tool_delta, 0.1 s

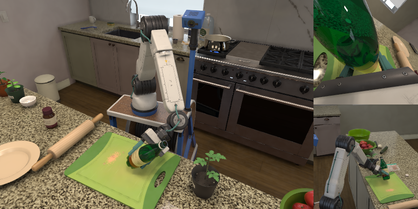R -75 639 617, -72 46 -52, -66 -68 32, 61. Camera 716, 0 53 85, 100 0 0

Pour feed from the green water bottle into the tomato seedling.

R497488487492502487497
